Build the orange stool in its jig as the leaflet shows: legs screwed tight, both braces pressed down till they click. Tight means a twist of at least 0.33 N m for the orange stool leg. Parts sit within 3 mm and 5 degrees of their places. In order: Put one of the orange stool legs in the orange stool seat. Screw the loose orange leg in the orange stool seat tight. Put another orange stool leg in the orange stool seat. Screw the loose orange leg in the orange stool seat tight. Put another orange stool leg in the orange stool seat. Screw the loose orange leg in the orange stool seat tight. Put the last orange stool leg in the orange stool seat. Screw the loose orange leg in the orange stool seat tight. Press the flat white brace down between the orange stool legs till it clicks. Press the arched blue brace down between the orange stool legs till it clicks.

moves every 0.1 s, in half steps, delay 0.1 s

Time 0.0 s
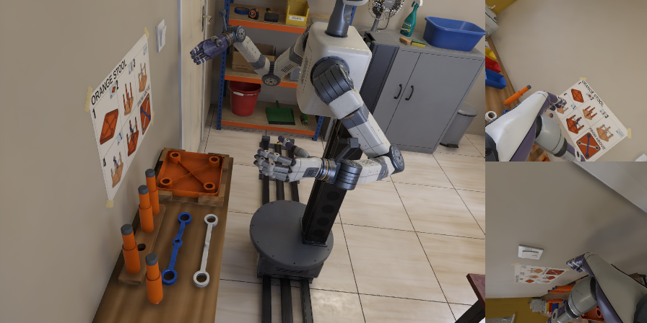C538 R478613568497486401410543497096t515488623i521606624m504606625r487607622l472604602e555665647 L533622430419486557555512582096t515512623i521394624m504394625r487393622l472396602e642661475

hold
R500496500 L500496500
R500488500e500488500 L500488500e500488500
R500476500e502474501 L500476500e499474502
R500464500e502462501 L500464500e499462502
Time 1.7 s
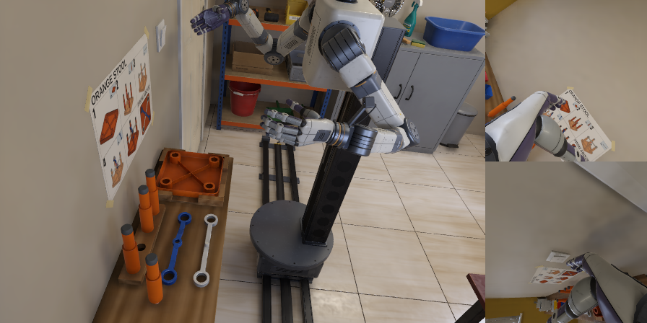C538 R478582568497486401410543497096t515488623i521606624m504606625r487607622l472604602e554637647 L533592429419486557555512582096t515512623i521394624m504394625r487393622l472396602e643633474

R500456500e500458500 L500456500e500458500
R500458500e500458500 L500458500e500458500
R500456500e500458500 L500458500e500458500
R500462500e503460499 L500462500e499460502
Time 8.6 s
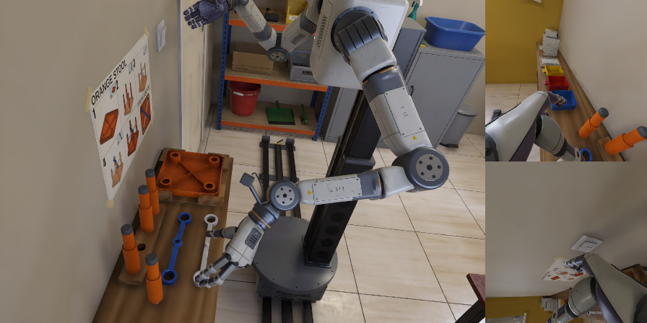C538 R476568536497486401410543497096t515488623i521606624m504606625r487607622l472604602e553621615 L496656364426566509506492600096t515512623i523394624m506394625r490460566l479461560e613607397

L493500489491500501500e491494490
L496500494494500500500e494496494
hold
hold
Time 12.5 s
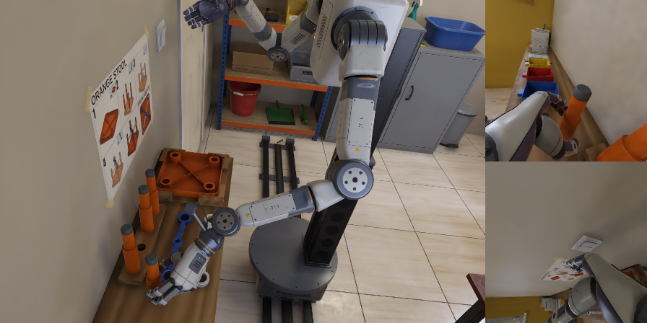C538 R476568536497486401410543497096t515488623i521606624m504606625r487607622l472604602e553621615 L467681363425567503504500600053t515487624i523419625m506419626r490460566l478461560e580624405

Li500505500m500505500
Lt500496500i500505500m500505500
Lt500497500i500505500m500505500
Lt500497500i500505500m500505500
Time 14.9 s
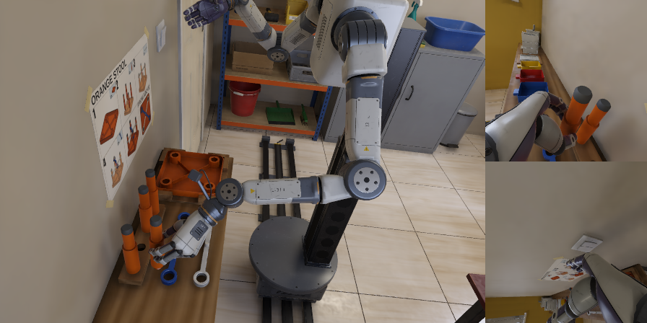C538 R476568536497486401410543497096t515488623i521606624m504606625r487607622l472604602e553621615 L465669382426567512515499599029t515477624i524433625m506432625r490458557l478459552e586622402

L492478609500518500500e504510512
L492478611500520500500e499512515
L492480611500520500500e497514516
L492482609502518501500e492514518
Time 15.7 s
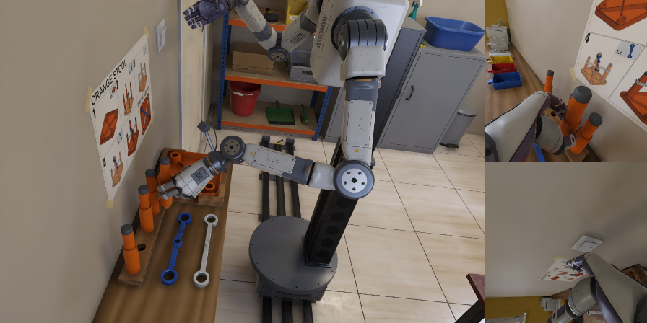C538 R476568536497486401410543497096t515488623i521606624m504606625r487607622l472604602e553621615 L462661429432567530540500592029t515477624i523433625m506432625r490458556l478458551e585627409

L494504612500518500500e479524537
L492504611501518503500e476522540
L492506611502518501500e477522543
L492508609500520500500e474520544
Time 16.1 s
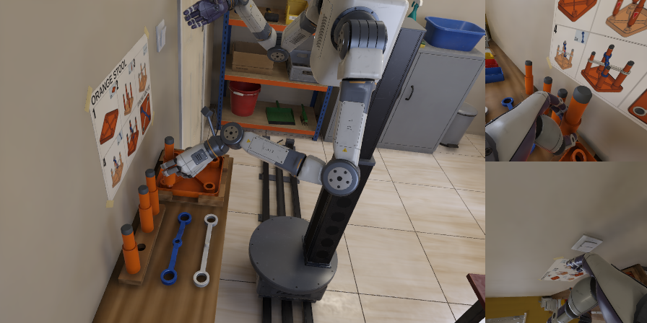C538 R476568536497486401410543497096t515488623i521606624m504606625r487607622l472604602e553621615 L461662452436566539552500586029t515477624i523433625m506432625r490458556l478458551e580632417

L492508609500518500500e472520545
L493508607500518500500
L492506597500516500500
L493504582500514500500
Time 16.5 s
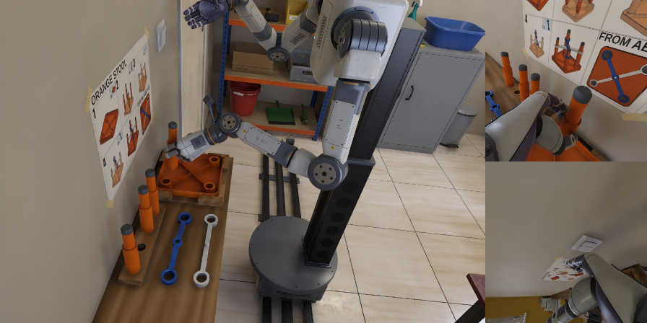C538 R476568536497486401410543497096t515488623i521606624m504606625r487607622l472604602e553621615 L460663475441566547562500578029t515477624i523433625m506432625r490458556l478458551e575637427

L496504562500510500500e481506525
L498502544502508501500
L499504523
L499500510
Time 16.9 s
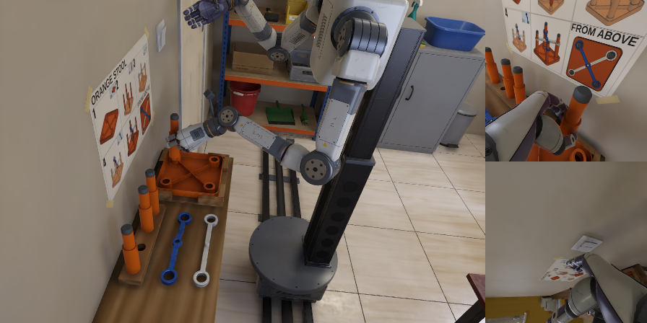C538 R476568536497486401410543497096t515488623i521606624m504606625r487607622l472604602e553621615 L459664487445566551567500574029t515477624i523433625m506432625r490458556l478458551e571638433

hold
L501500503
hold
hold
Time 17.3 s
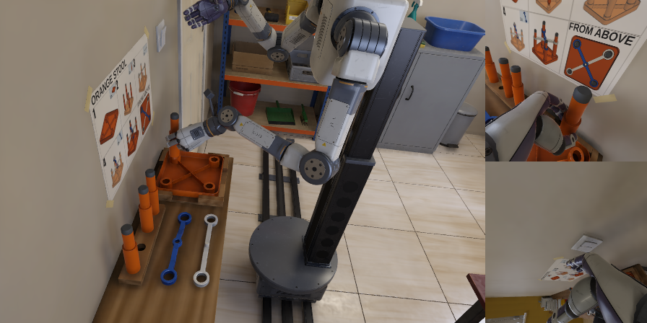C538 R476568536497486401410543497096t515488623i521606624m504606625r487607622l472604602e553621615 L459664488445566551568499574029t515477624i523433625m506432625r490458556l478458551e571639434

hold
L499502508
L497504520499500497500
L495506534499500496500
L492508542
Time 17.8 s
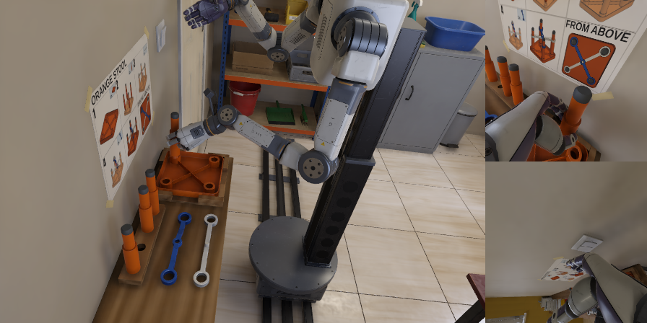C538 R476568536497486401410543497096t515488623i521606624m504606625r487607622l472604602e553621615 L459665491445567551568499574029t515477624i523433625m506432625r490458556l478458551e570639436

L493510546501500496500e480504533
L493510544499500496500e472500520
L495514532e474496508
L498520518e483496501
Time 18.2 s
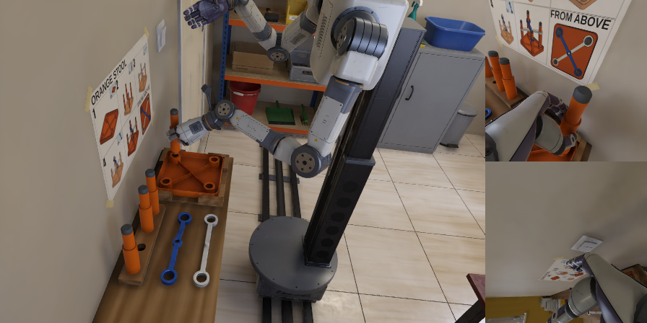C538 R476568536497486401410543497096t515488623i521606624m504606625r487607622l472604602e553621615 L457667500447568551568497574029t515477624i523433625m506432625r490458556l478458551e566640442

L500520506
L500516500
L500514500
L500514500501504498500
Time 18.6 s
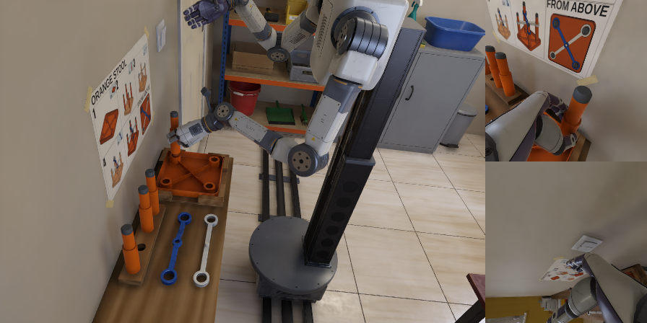C538 R476568536497486401410543497096t515488623i521606624m504606625r487607622l472604602e553621615 L457671501447568551568497574029t515477624i523433625m506432625r490458556l478458551e564639443

L498510499501516498500e498496480
L497506497501532498500
L497506497500540500500
L497506497500542500500
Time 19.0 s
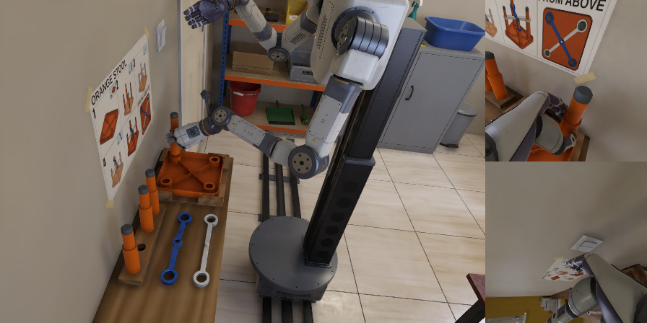C538 R476568536497486401410543497096t515488623i521606624m504606625r487607622l472604602e553621615 L457672501456568558578497563029t516477624i524433625m506432625r490458556l478458551e563638438

L496506499501540498500
L496506499501536498500
L499506497501524498500
L501504498499512497500
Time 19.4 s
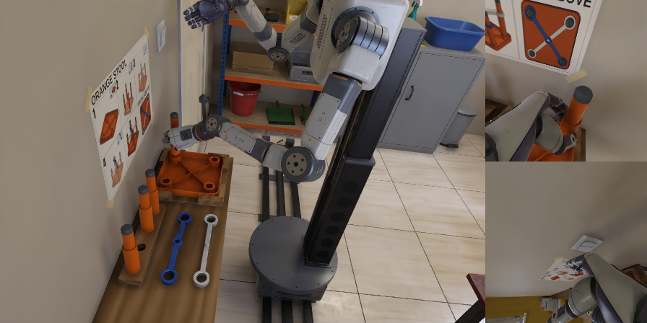C538 R476568536497486401410543497096t515488623i521606624m504606625r487607622l472604602e553621615 L456672501471568568591497541029t516477624i524433625m506433625r490458556l478458551e556632425

hold
hold
L502506501500502500500t500478494r500499500
hold
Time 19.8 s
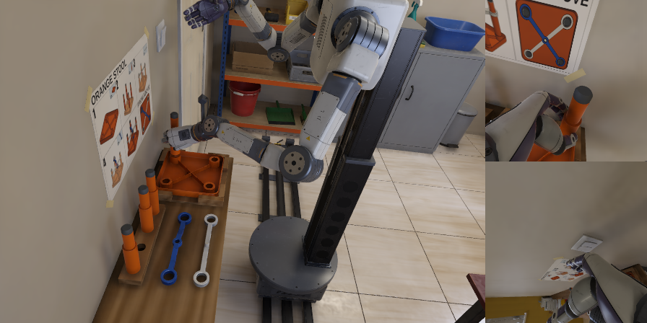C538 R476568536497486401410543497096t515488623i521606624m504606625r487607622l472604602e553621615 L456672501474568568592497539029t516477624i524433625m506433625r490458556l478458551e554630423

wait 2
Lt500483496i499508498m500507498
L502504501501498498500t500494499i500503500m500502500
Lt500501500i500499500m500499500
L502502501499498497500t500503500i500497500m500497500
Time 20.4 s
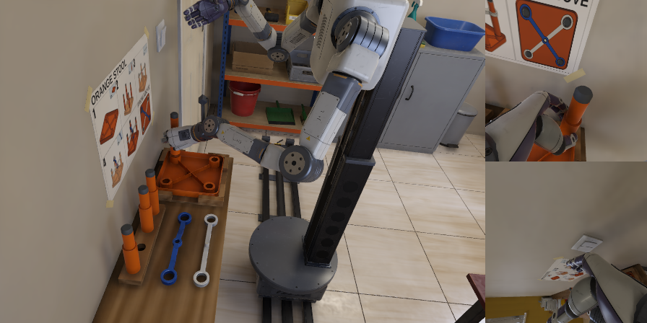C538 R476568536497486401410543497096t515488623i521606624m504606625r487607622l472604602e553621615 L456672501474568568592497538030t516477624i524432625m506432625r490457556l478458551e554630423

L499498502493496496500t500505500i500495500m500495500
L499490504487496494500t499506500i500492500m500492500r500502503l500502503
L499482504480494491500t499503500i500494500m500494500r500503504l500501503
L501480504475494487500i500497500m500497500r500502506l501502506e466490512
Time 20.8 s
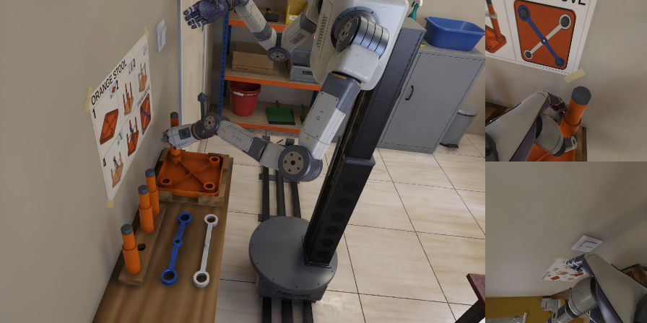C538 R476568536497486401410543497096t515488623i521606624m504606625r487607622l472604602e553621615 L456672501474570566591496541038t516481624i524428625m506428625r490457556l478458551e553630424

L500476506472492484500l501501503e458490519
L498476506470490483500t500499500r500500502e454490529
L498476506468490483500r500500502l500500502
L498474506466490482500r500500502
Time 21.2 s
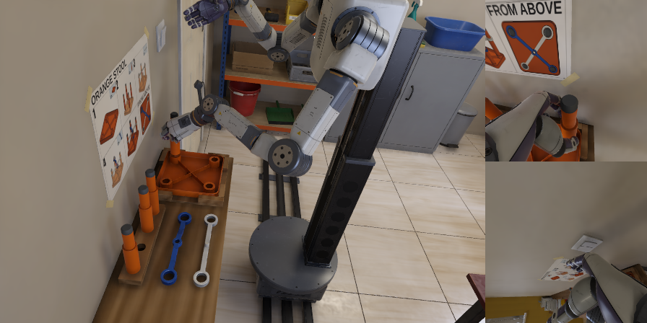C538 R476568536497486401410543497096t515488623i521606624m504606625r487607622l472604602e553621615 L457668501478583551589496546045t515483624i524424625m506423625r490460562l478460556e545629428

L497474508467492480500r500500502
L497474508467492480500r500500502l500500502
L497476508466490482500r500500502
L497476508466490482500
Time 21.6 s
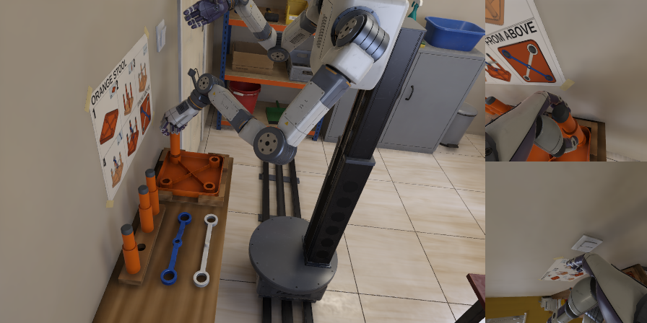C538 R476568536497486401410543497096t515488623i521606624m504606625r487607622l472604602e553621615 L457662502488596526584496554044t515483624i524424625m506423625r490460565l478460558e535626437

L497476508468490483500
L498478506472486484500
L499486504482460490500l501501500
L499494502493438496500e479488573
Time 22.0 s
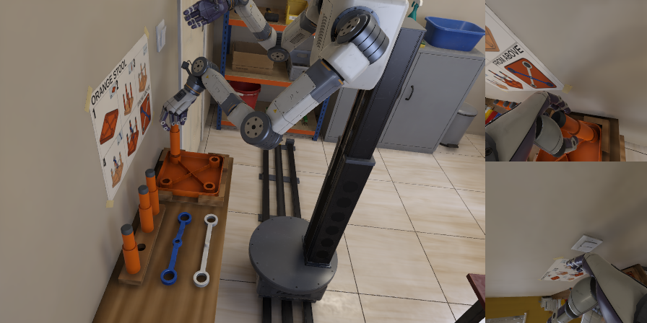C538 R476568536497486401410543497096t515488623i521606624m504606625r487607622l472604602e553621615 L457658502498600503579499561044t515483624i524424625m506423625r490460566l478460559e526622449

L501500503498452499500
L500500500498480499500
hold
hold
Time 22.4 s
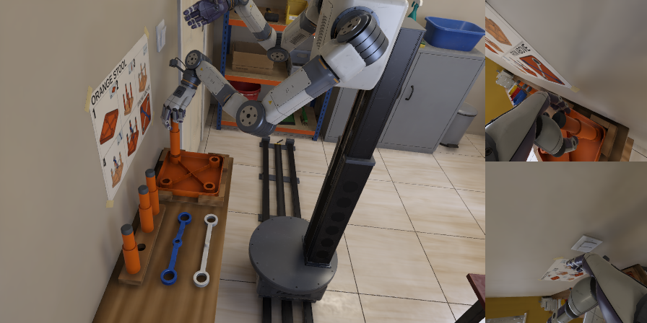C538 R476568536497486401410543497096t515488623i521606624m504606625r487607622l472604602e553621615 L457657503500600500558500582044t515483624i524424625m506423625r490460566l479461560e524620459

hold
Lt500488500i500512500m500512500
L499500502500502500500
Lt500488500i500512500m500512500
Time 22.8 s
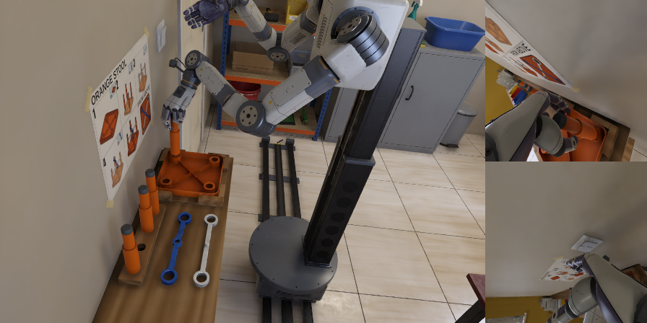C538 R476568536497486401410543497096t515488623i521606624m504606625r487607622l472604602e553621615 L457657502500600499557500582039t515480625i524426626m506426626r490460566l479461560e524620459

Lt500493498i499504499m500504498r500500499
L500500500500502500500t501483494i498509497m500507496r500500497l500500498
Lt502476491i498512496m500510495l501500497
L500500500t502478492r500500497
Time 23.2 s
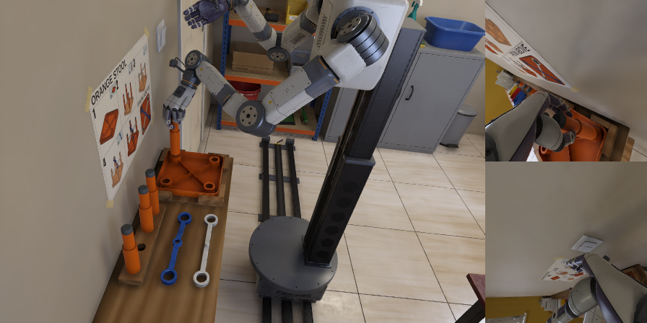C538 R476568536497486401410543497096t515488623i521606624m504606625r487607622l472604602e553621615 L457657502500600500558500581021t515472624i524435626m506435625r490460566l479461559e524620459

Lt502477492i498513496m499510496r500500497l501499497
L500500500500502500500t502478492r500500497
L500500500500510500500i498512496r500500497l500500498
L498500499502548501500t502480493i498511496m500509497r500500497l500500498
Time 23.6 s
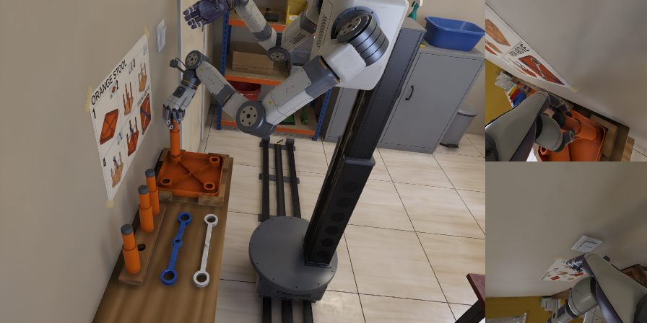C538 R476568536497486401410543497096t515488623i521606624m504606625r487607622l472604602e553621615 L457657502500600499560500580019t515470624i524435625m506436624r490460561l479460555e524620459

L499500497502588501500t501481494m500508497l500500498
L501500496501610498500t501482494i499510497r500499498l500499498e510490383
L501500498501616498500m500507497r500499498
L500502500503618499500t500483494l500499499
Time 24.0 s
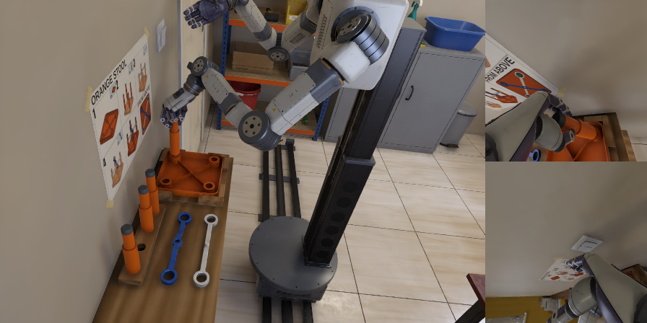C538 R476568536497486401410543497096t515488623i521606624m504606625r487607622l472604602e553621615 L456657502500600499591500541019t516470624i523435625m505436624r490460558l479460553e525620444

L500502500502618501500r499499499l500499499e499456398
L500502500502612501500
L500502500503608499500t501482494r499499499l500499499
L500502500503600499500t501481494i498511497m500508497r500499499
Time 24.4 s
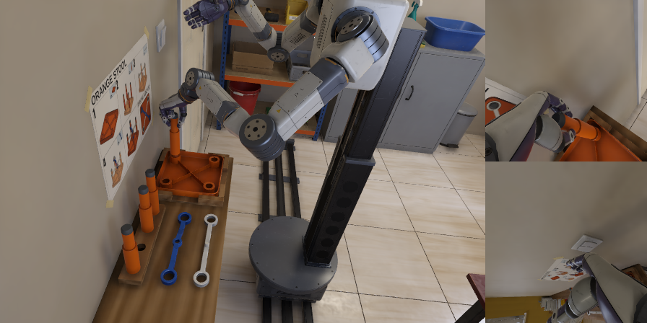C538 R476568536497486401410543497096t515488623i521606624m504606625r487607622l472604602e553621615 L457658502500600499588499453019t515470623i524435625m505436624r490459557l478459551e525612424

L500502500503594499500e468446481
L499502502501588498500
L497502501501586498500
L499502502503588499500
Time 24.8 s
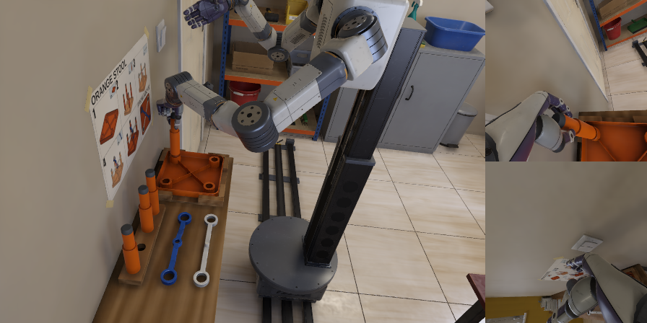C538 R476568536497486401410543497096t515488623i521606624m504606625r487607622l472604602e554621615 L456658502500600498541499409019t515470624i524436625m505436624r490458556l478458551e519602419

L499500502503572499500
L499500502502538501500
Lt501482494i499509497m500507498r500499500
hold
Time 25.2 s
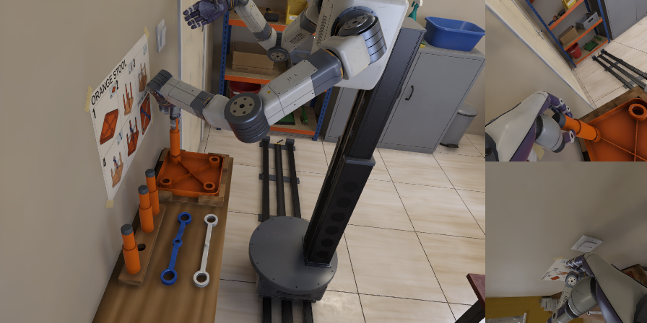C538 R476568536497486401410543497096t515488623i521606624m504606625r487607622l472604602e554621615 L456658502500600500502500400019t515470624i524436625m505437624r490458556l478458551e514600425

hold
L499500502500498500500t500486496i499507498m500505498
L499500502500490500500t500495499i499502500m500502500
L499502502498460499500t500501500i500499500m500499500
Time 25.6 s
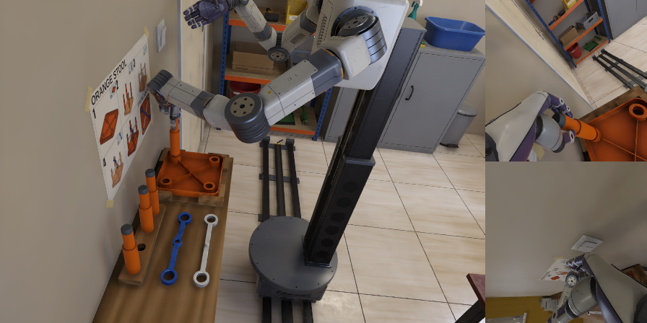C538 R476568536497486401410543497096t515488623i521606624m504606625r487607622l472604602e554621615 L456658502500600500503500400019t515471624i524436625m505437624r490457556l478458551e514600425

L502502501498430499500t500503500i500497500m500496500
L503502499500414500500t501504500i500495500m500495500e532516462
L503500499500412500500t501505500i500494500m500494500r500502503l500502504
L500500500500414500500r500503504l500501503
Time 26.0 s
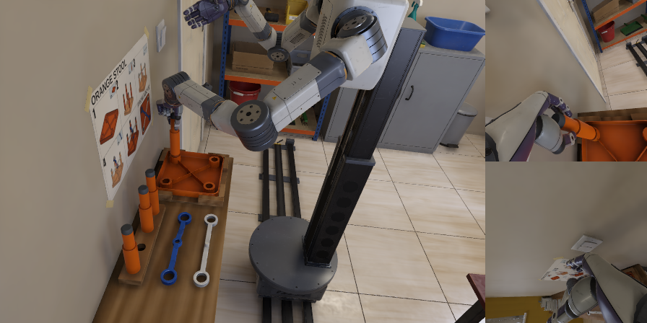C538 R476568536497486401410543497096t515488623i521606624m504606625r487607622l472604602e554621615 L457658502501600499549499413027t515475624i524432625m505432625r490457556l478458551e519601420

L499498502499408502500m501498500r500502507l501502506
L499498502499400502500
L499498502499392502500r500501503l500500503
L499500502499386502500r500500502l500500502
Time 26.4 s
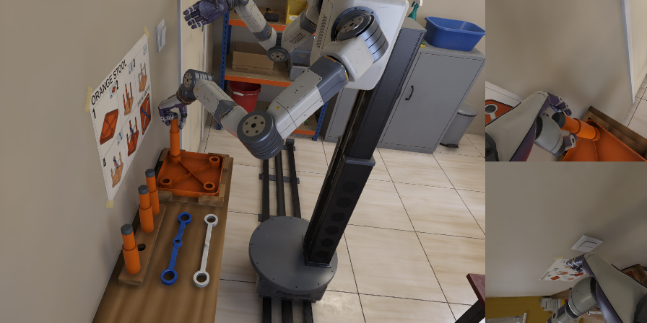C538 R476568536497486401410543497096t515488623i521606624m504606625r487607622l472604602e553621615 L457658502501600500593499462033t515478624i524429625m506429625r490460563l479461557e523609421

L499500502497384501500r500500502l500500502
L500500500497384501500
L500500500498384499500e488520616
L502502501498384499500r500500501
